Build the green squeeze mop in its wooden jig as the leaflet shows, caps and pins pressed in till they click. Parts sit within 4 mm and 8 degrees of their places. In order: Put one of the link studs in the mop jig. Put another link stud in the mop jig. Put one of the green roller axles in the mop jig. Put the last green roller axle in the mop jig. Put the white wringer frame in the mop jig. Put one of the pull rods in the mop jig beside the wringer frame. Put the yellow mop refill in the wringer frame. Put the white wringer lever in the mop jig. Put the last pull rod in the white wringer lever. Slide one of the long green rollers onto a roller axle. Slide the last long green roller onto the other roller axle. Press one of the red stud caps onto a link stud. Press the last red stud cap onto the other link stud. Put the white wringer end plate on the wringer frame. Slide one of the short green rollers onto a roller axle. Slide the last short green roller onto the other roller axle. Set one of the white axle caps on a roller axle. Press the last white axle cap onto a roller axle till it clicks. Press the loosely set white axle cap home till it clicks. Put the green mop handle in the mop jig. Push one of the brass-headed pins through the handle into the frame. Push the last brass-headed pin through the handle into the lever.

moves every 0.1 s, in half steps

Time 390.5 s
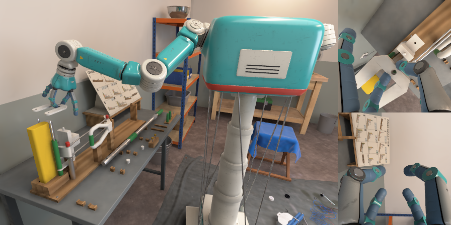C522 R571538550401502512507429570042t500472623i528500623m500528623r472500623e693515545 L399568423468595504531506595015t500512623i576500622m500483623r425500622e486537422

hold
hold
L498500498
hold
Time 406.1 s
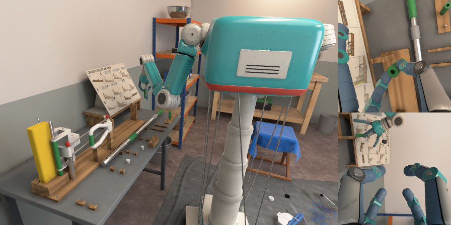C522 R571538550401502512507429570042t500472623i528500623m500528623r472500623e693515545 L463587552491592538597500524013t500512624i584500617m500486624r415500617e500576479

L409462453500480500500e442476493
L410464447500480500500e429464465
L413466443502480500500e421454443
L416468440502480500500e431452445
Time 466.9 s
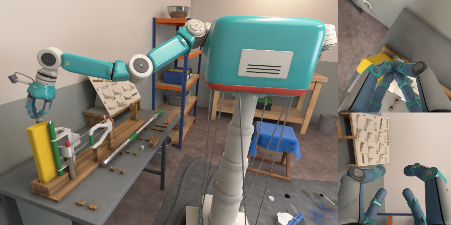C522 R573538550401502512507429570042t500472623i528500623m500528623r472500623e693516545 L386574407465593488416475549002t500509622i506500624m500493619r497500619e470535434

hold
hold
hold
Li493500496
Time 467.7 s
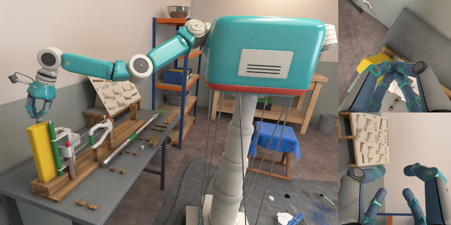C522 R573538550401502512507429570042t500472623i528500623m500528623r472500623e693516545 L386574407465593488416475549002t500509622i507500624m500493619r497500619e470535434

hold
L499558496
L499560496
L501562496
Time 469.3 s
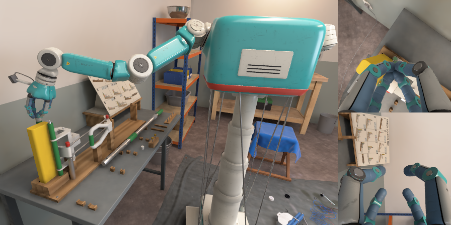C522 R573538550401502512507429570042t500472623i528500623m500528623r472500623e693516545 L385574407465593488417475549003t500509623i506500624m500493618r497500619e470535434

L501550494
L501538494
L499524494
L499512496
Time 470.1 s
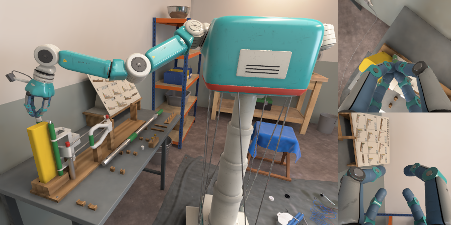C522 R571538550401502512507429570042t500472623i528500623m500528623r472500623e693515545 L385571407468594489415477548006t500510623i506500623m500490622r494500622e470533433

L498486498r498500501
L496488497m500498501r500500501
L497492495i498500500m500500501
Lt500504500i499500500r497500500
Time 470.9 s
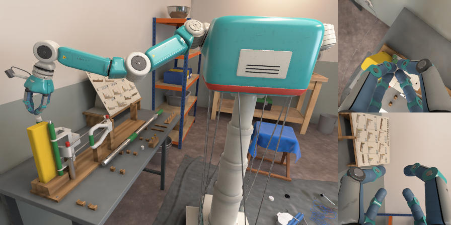C522 R571538550401502512507429570042t500472623i528500623m500528623r472500623e693515545 L385569407468594489415477548012t500514623i506500623m500489624r490500623e470532433

Lt500509501i517500500m500487500r487500500
Lt500508500m500489500
hold
hold
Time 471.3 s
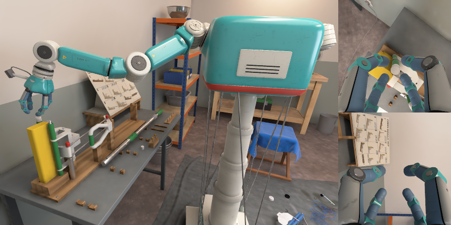C522 R571538550401502512507429570042t500472623i528500623m500528623r472500623e693516545 L385569407468594489415477548032t500523623i521500623m500478624r478500623e470532433

Lt500499500
Lt500499500
hold
hold
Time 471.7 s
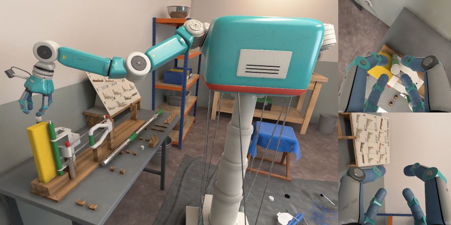C522 R571538550401502512507429570042t500472623i528500623m500528623r472500623e693516545 L385569407468594489415477548032t500523623i523500623m500477624r477500623e470532433

hold
Le505502495
L496500497e508496487
L498498498m500501500r501500500e509494485
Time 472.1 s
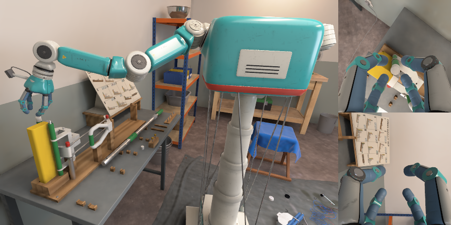C522 R571538550401502512507429570042t500472623i528500623m500528623r472500623e693516545 L385569407468594488415477548032t500523623i523500623m500477624r477500623e470531432

L504478499e508498491
L512458502500502500500
L537470509496512497500
L568498517494522491500
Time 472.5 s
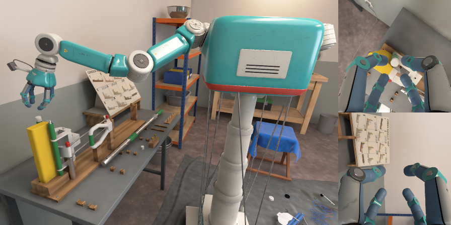C522 R571538550401502512507429570042t500472623i528500623m500528623r472500623e693516545 L389563408468594488417478551032t500523623i523500623m500478624r478500623e474532428

L590526521494530489500
L599544524492536486500
L603560527492538486500
L604570529494538487500e597550481
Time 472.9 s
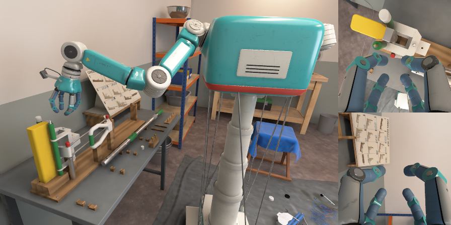C522 R571538550401502512507429570042t500472623i528500623m500528623r472500623e693516545 L411572414475596490431489572031t500523623i523500623m500478624r478500623e492545423

L604574529494538487500e598540486
L600572531494538487500e594536497
L594574540496538487500
L591576549496540487500
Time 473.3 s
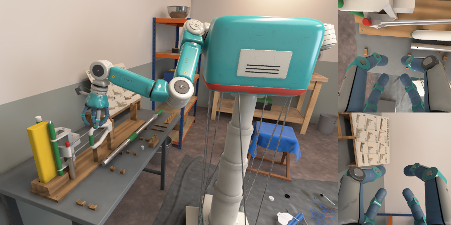C522 R571538550401502512507429570042t500472623i528500623m500528623r472500623e693516545 L434588422482598493454498589031t500523623i523500623m500478624r478500623e513553422

L582574562496540487500
L574570573496540487500
L564568583498538487500
L557564590498538487500
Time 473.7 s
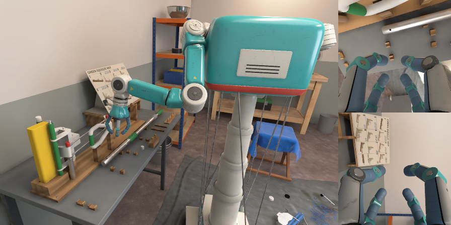C522 R571538550401502512507429570042t500472623i528500623m500528623r472500623e693516545 L451604438489599495483503598031t500523623i523500623m500478624r478500623e526559426

L552562593500538490500
L550562591500538490500
L548558584500534490500
L543552577501532492500
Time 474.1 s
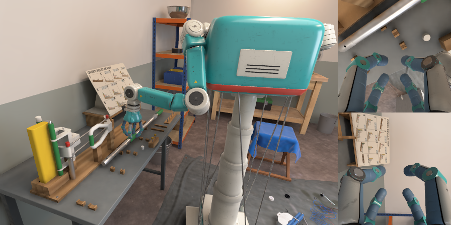C522 R571538550401502512507429570042t500472623i528500623m500528623r472500623e693516545 L462618459496600496512504599031t500523623i523500623m500478624r478500623e531564433

L535544565501528492500
L529536554501522494500
L523528541501516494500
L519520530501512496500
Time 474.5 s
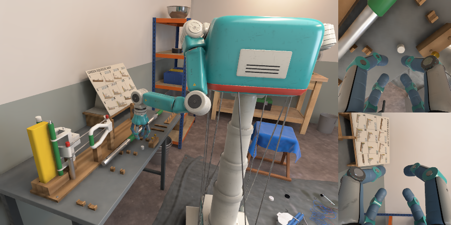C522 R571538550401502512507429570042t500472623i528500623m500528623r472500623e693516545 L469627471501600497529502596031t500523623i523500623m500478624r478500623e532567438

L509510516502508498500
hold
hold
L500522498498500500500e493506505
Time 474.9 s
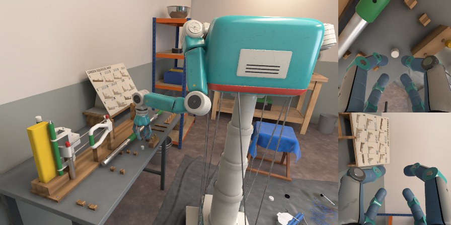C522 R571538550401502512507429570042t500472623i528500623m500528623r472500623e693516545 L471628473501600498532501595031t500523623i523500623m500478624r478500623e532568439

L502548498496500499500
L501558496496500499500
L501558496
L501548496
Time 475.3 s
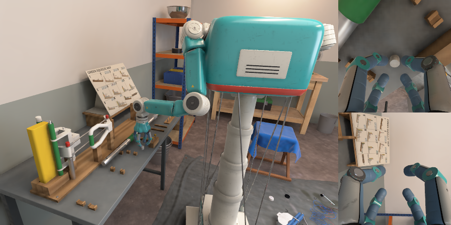C522 R571538550401502512507429570042t500472623i528500623m500528623r472500623e693516545 L471640473502600496533503594031t500523623i523500623m500478624r478500623e531569441

L500534498
L498516498
hold
hold
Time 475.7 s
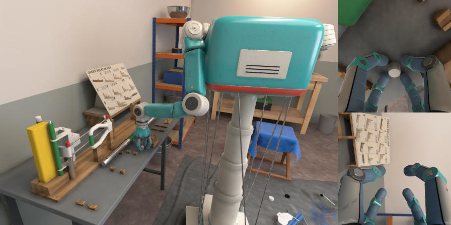C522 R571538550401502512507429570042t500472623i528500623m500528623r472500623e693516545 L471645473502600496533503594031t500523623i523500623m500478624r478500623e531570442

hold
hold
L500498498
hold
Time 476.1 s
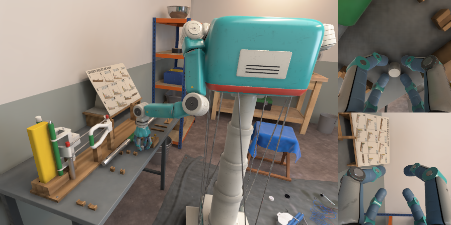C522 R571538550401502512507429570042t500472623i528500623m500528623r472500623e693516545 L471645473502600496533503594031t500523623i523500623m500478624r478500623e531570442

L500498498
hold
hold
Lt500495500i495500500m500506500r505500500
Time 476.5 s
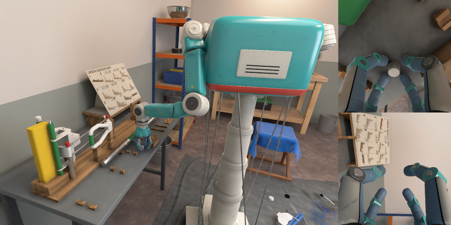C522 R571538550401502512507429570042t500472623i528500623m500528623r472500623e693516545 L472645473502600496533503594031t500523623i523500623m500478624r478500623e531570442

hold
Lt500495500i495500500m500506500r505500500
Lt500495500i494500500m500506499r506500500
Lt500495500i494500500m500506499r505500500
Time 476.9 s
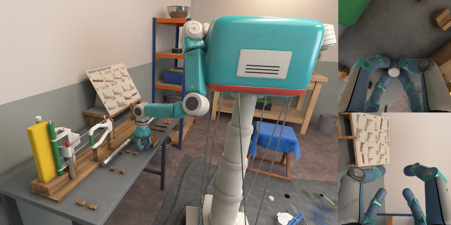C522 R571538550401502512507429570042t500472623i528500623m500528623r472500623e693516545 L472645473502600496533503594019t500517623i517500623m500484624r483500623e531570442

Lt500495500i494500500m500506500r506500500
Lt500500499m500501500r506500500
Lt500498499i497500498m500503499r503500499
Lt500493497i490500495m500510495r509500495
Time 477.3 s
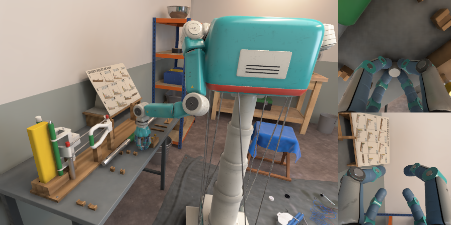C522 R571538550401502512507429570042t500472623i528500623m500528623r472500623e693516545 L472644473502600496533503594016t500515623i515500624m500486624r487500625e531570442

Lt500488495i483500491m500516491r515500491
Lt500487493i480500488m500519488r518500488
Lm500518489r517500489
Lm500517490r516500491
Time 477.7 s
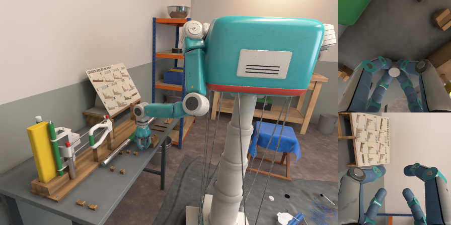C522 R571538550401502512507429570042t500472623i528500623m500528623r472500623e693516545 L472645473502600496533503594012t500514623i514500624m500489622r489500622e531570442

Lt500491495i485500492m500510495r509500495
Lr509500496
Lt500490495m501509495
Li485501492m501510495
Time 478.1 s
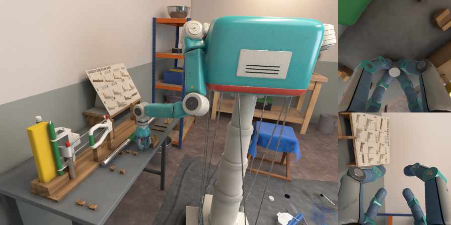C522 R571538550401502512507429570042t500472623i528500623m500528623r472500623e693516545 L472645473502600496533503594013t500514623i514500624m500489622r488500623e531570442

L500486498500500502500
L498462498499498504500e506492491
L495440493501494506500e498480467
L490426486501492508500e494474456
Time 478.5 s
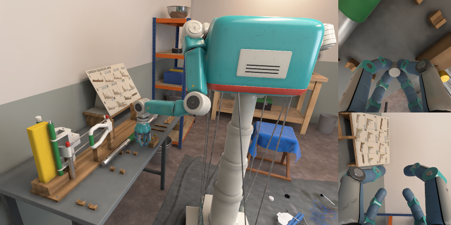C522 R571538550401502512507429570042t500472623i528500623m500528623r472500623e693516545 L471637473499600496531505595013t500514623i514500624m500488622r488500623e532567438

L483420472500492510500i485501492m501510495r510501495e497474461
L472416454500492510500i485501492m501510495r510501495
L461418438502490511500i485501492m501510495r510501495
L453424424502488511500i485501492m502510495r510501495
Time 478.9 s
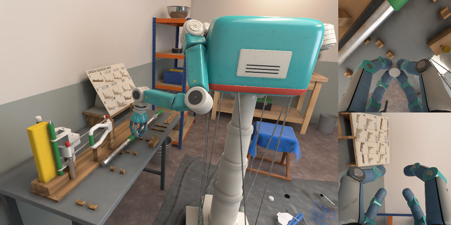C522 R571538550401502512507429570042t500472623i528500623m500528623r472500623e693516545 L465619464490599496523507597013t500514623i514500623m500488622r488500623e532561429

L448428417502488511500i485502492m502510495r510502495
L443430414502490511500i485502492m502510495r510502495
L439430413502490509500i485502492m502510495r510502495
L435430413503488505500i485502492m502510495r510502495e465482481
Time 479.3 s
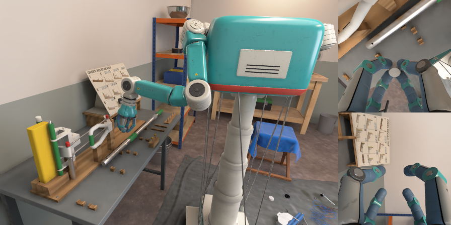C522 R571538550401502512507429570042t500472623i528500623m500528623r472500623e693516545 L453604446483599496514506599013t500514623i514500623m500488622r488500623e528553420

L432432414504488503500i485502492m502510495r510502495e456484484
L429432420504488503500i485502492m502510495r510502495e444480484
L425430423504488501500i485502492m502510495r510502495e432472483
L419430430505488497500i484502492m502510495r510502495
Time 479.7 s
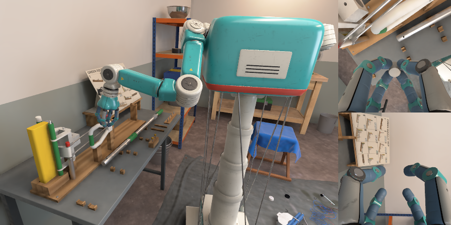C522 R571538550401502512507429570042t500472623i528500623m500528623r472500623e693516545 L437589428482598498505503600013t500514623i514500623m500488622r488500623e516548416

L414432435505490495500i484502492m502510496r510502495
L411432441505490495500i484502492m502510496r510502495
L410434445505488495500i484502492m502510495r510502495
L414442448503488492500i484502491m502510494r510502495
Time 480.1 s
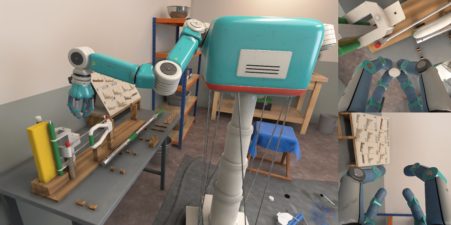C522 R571538550401502512507429570042t500472623i528500623m500528623r472500623e693516545 L418574416486599500496499600013t500514623i514500624m500488623r488500623e496535414

L420454451503490492500i484502491m502510494r510502495
L427468452503492494500t500488494i482502490m502512494r511502494
L441484455501492494500t501487493i481502489m502513493r513503493
L457498459501494496500t501486493i480503488m502515492r515503492
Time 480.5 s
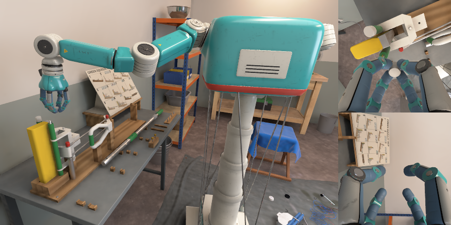C522 R571538550401502512507429570042t500472623i528500623m500528623r472500623e693516545 L403566406492600502490497599013t500514623i514500623m500488623r488500623e477522420

L473506469501496496500i479503488m502515492r515503492
L489506482500498498500i480503488m503515492r515503492
Li480503488m503514492r514503492
Li480503488m503514492r514503492
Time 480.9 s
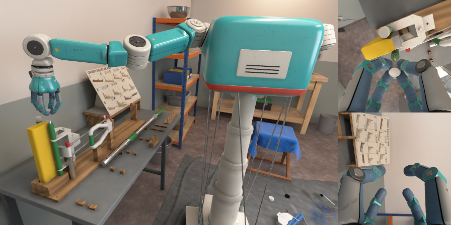C522 R571538550401502512507429570042t500472623i528500623m500528623r472500623e693516545 L400567403493600503488497599012t500514623i514500623m500489622r489500623e471518424

Li480503488m503514492r514503492
L496500497t501486492i480503488m503514492r514503492
Lt501486492i480503488m503514492r514503492
L494500497t501486492i480503488m503514492r514503492
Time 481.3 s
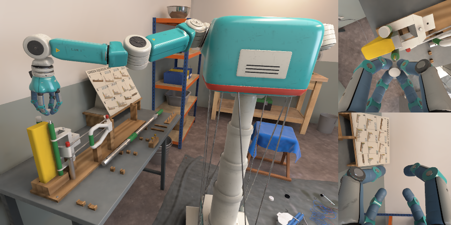C522 R571538550401502512507429570042t500472623i528500623m500528623r472500623e693516545 L400567403493600502488497599012t500514623i514500623m500489622r489500622e471518424

Li480503488m503514493r513503493
Li480503488m503514493r513503493
Li480503488m503514493r513503493
L497500495t501486492i480503488m503514492r513503493
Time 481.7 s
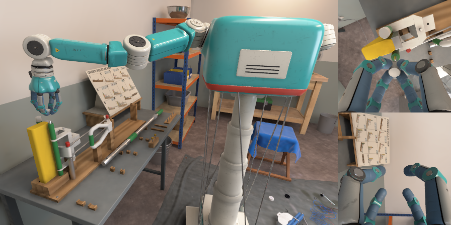C522 R571538550401502512507429570042t500472623i528500623m500528623r472500623e693516545 L400567403493600502488497599012t500514623i514500623m500489623r489500622e471518424

L497502495t501486492i480503488m503514492r513503493
L496504497t501486492i480503488m503514492r513503493
L496508497t501486492i479503488m503514492r513503493
L497510495500500498500t501486492i479503488m503513492r513503493
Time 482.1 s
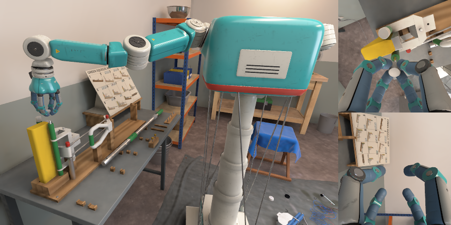C522 R571538550401502512507429570042t500472623i528500623m500528623r472500623e693516545 L400568403493600502488497599012t500514623i514500623m500489623r489500622e471518424

L497512495498500498500t501486492i479503487m503513492r513503493
L496510497t501486492i479503487m503513492r513503493
L496510497t501486492i479503488m503513493r513503493
L497510495500500498500t501486492i479503487m504513493r512504493
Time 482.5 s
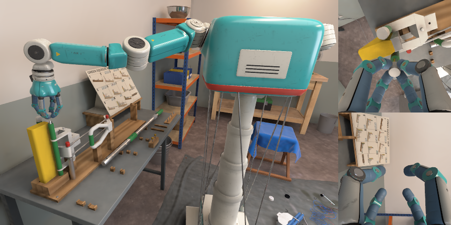C522 R571538550401502512507429570042t500472623i528500623m500528623r472500623e693516545 L400571403494600502488498599012t500514623i514500623m500489622r489500622e471519425

L497512495t501486492i479503487m504513493r512504493
L494512497t501486492i479503487m504513493r512504493
L496510497t501486492i480503488m504513493r513504493
L496510497t501486492i480503488m504513493r513504493
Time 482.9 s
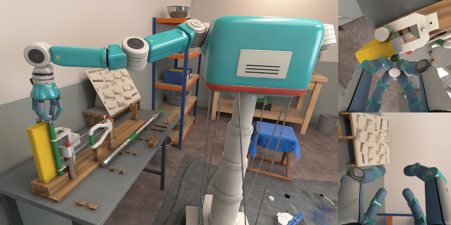C522 R571538550401502512507429570042t500472623i528500623m500528623r472500623e693516545 L400573403495600502488498599012t500514623i514500623m500488622r488500622e470519426

L497512495t501486492i480503488m504513493r513504493
L497508495t501486492i480503488m504513494r513504494
Lt501486492i480504488m504513494r512504494
Lt501486492i480504488m504513493r513504494
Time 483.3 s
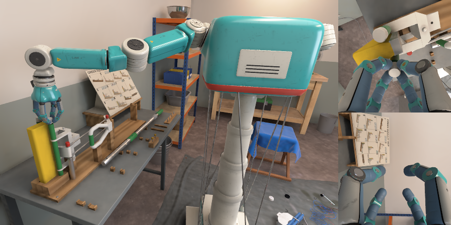C522 R571538550401502512507429570042t500472623i528500623m500528623r472500623e693516545 L400575403495600502488498599012t500514623i514500623m500488623r488500623e470520426

Lt501486492i480503488m504514492r513504493
Lt501486492i480503488m504514492r513504493
Li480503488m504514493r513504493
Li480504488m504514493r513504493
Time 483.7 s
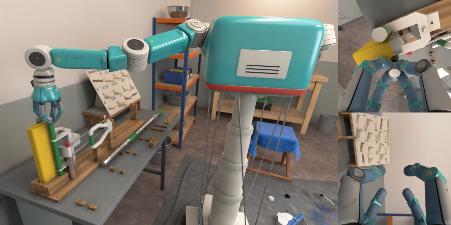C522 R571538550401502512507429570042t500472623i528500623m500528623r472500623e693516545 L400575403495600502488498599012t500514623i513500623m500488623r488500623e470520426

L495500495t501486492i480504488m504514493r513504493
Lt501487492i480504488m504514492r513504493
Lt501487492i480504488m504514492r513504493
L497500495t501487493i480504488m504514492r513504493
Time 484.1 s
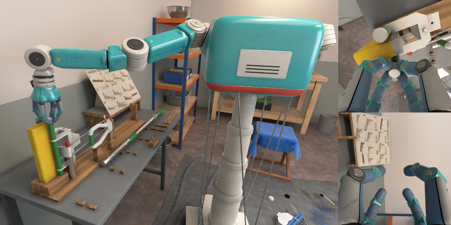C522 R571538550401502512507429570042t500472623i528500623m500528623r472500623e693516545 L400575403495600502488498599012t500513622i513500623m500488623r488500623e469520427

Lt501487493i480503488m504514492r514504493
Lt501483490i476503484m504518489r518504490
L497504495t501474481i465503470m503531476r531503476
L497508495t501468472i458502456m502539462r539502462
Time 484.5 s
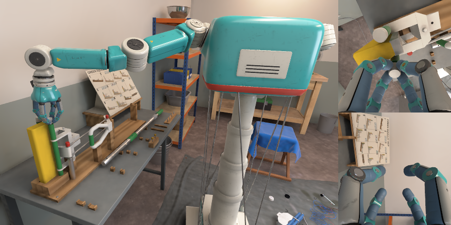C522 R571538550401502512507429570042t500472623i528500623m500528623r472500623e693516545 L400575403495600502488498599011t500512622i512500622m500488623r488500623e469520427

L497512495t501468472i459502456m502539461r539502461
L497512495t501469473i459502457m502539461r539502462
L497514495t501470475i459502457m502539462r538502463
L497518495t501470475i459502457m502539462r538502464
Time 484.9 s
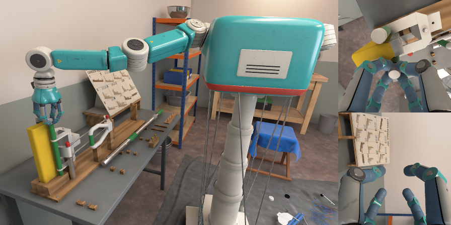C522 R572538550401502512507429570042t500472623i528500623m500528623r472500623e693516545 L400576403494600502488498599010t500511621i512500622m500488622r489500622e469520427

L497522495t501470474i459502457m502539462r538502463
L497526495t501470474i459502457m502539462r538502463
Lt500471476i460500460m500540459r540500460
hold
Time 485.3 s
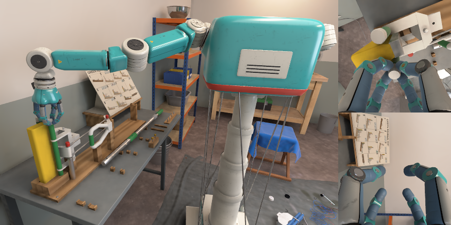C522 R572538550401502512507429570042t500472623i528500623m500528623r472500623e693516545 L400577403494600501489498599010t500511621i512500622m500488622r489500622e469521428

L497524493
hold
hold
L497528493
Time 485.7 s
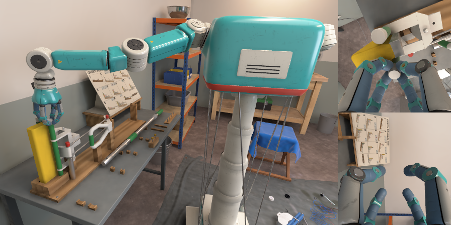C522 R572538550401502512507429570042t500472623i528500623m500528623r472500623e693516545 L400577403494600501489498599010t500512621i512500622m500489622r489500622e469521428

L499532494
L499534496
L499538494
hold
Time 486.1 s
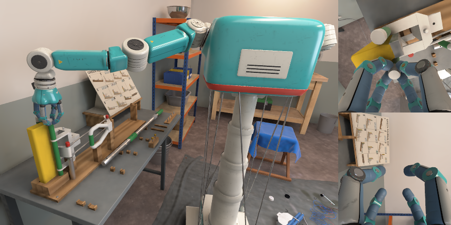C522 R572538550401502512507429570042t500472623i528500623m500528623r472500623e693516545 L400577403493600501489498599010t500512621i512500622m500489621r489500621e468521428

hold
L499528494
L499518494
L497508493
